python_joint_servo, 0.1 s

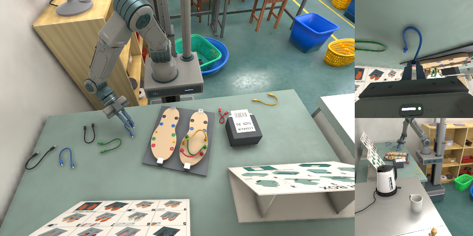R joints 4 34 -53 129 79 77 27, 431 -170 862, 53 50 -69, -68 73 0, 10. Torso joints 424. Camera 884 64 1516, -57 -2 -82, 8 99 -8
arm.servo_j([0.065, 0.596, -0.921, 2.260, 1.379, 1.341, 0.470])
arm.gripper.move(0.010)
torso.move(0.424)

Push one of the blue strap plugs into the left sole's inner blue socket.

arm.servo_j([-0.049, 0.525, -1.013, 2.112, 1.138, 1.360, 0.623])
arm.gripper.move(0.000)
